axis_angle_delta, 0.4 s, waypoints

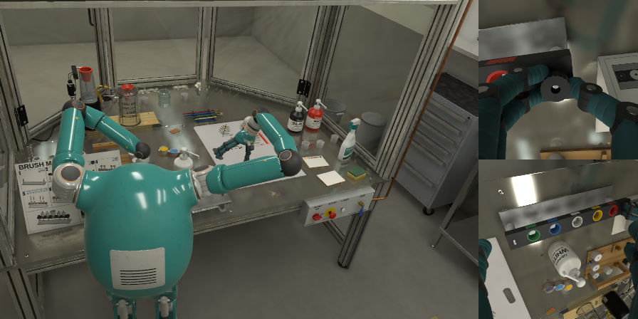R 244 -380 342, 4 41 -91, -20 90 39, 126, tips 0 -75 146, 12 74 147, -12 74 147. L 271 -1 125, 0 0 -100, -8 100 0, 16, tips 0 16 145, 12 -17 146, -12 -17 146. Base. Camera -1117 -80 1334, 79 -19 -58, -16 -98 11

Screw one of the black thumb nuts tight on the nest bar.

right position: 0.0 0.0 0.0; thumb: 0.0 0.0 0.0; index: 0.0 0.0 0.0; middle: 0.0 0.0 0.0
left position: 0.0 0.0 0.0; rotation: 0.00 0.01 -1.00 2.7; gripper: 2.4; thumb: 0.0 0.5 0.0; index: 0.0 -0.5 0.0; middle: 0.0 -0.5 0.0
base: 0.0 0.0 0.0
